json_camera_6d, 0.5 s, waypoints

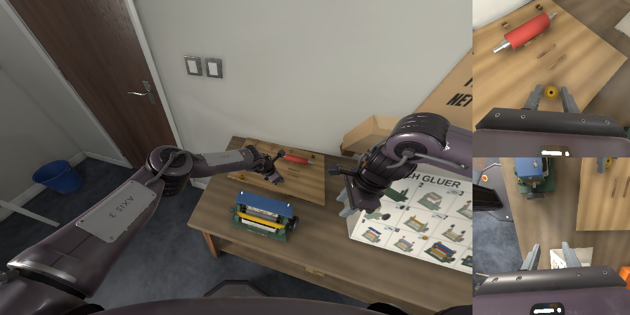R 338 153 499, 0 69 72, 28 -69 66, 44. L 209 96 767, 57 36 73, 38 67 -63, 39. Base. Camera 1451, 0 -69 -73
{"right": {"position": [0.338, 0.153, 0.499], "rotation": [-0.959, -0.205, 0.194, 0.283, -0.694, 0.663], "gripper": 0.044}, "left": {"position": [0.209, 0.096, 0.767], "rotation": [0.723, -0.645, -0.247, 0.383, 0.672, -0.633], "gripper": 0.039}, "base": [0.000, 0.000, 0.000]}

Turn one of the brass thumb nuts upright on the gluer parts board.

{"right": {"position": [0.338, 0.153, 0.499], "rotation": [-0.959, -0.205, 0.194, 0.283, -0.693, 0.663], "gripper": 0.044}, "left": {"position": [0.210, 0.092, 0.763], "rotation": [0.723, -0.645, -0.248, 0.383, 0.673, -0.633], "gripper": 0.000}, "base": [0.000, 0.000, 0.000]}
